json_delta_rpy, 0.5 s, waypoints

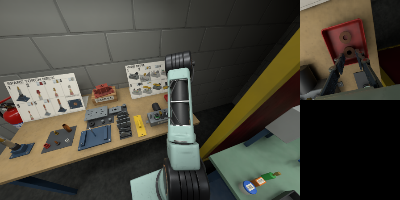R 559 -283 888, 1 1 -100, 1 -100 -1, 36. Base. Camera 0 110 1479, 71 -22 -67, -29 -96 0

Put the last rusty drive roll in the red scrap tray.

{"arm": {"position": {"x": -0.8, "y": -0.6, "z": -6.4}, "rotation": {"roll": -0.1, "pitch": -0.1, "yaw": 0.0}, "grip": 0.00}, "base": {"forward": -0.1, "left": 0.1, "turn_left": 0.0}}
